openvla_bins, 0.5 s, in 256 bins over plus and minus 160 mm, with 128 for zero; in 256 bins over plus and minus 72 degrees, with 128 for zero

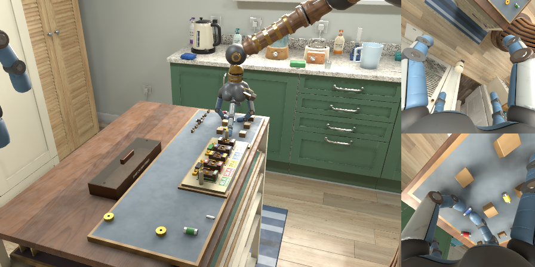R 140 -50 1480, 2 88 47, -98 -8 20, 19, tips 0 -19 163, 146 0 157, 0 19 163, -146 0 157. L -293 -25 388, 2 89 46, 49 -41 77, 195, tips 0 110 179, 110 0 179, 0 -110 179, -110 0 179. Base. Camera 664, -2 -89 -46

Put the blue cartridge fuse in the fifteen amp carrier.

128 128 128 128 128 128 4 128 135 128 128 128 128 128 121 128 128 128 128 128 128 128 128 128 128 255 128 128 128 128 128 128 128 128 128 128 128 128 128 128 128
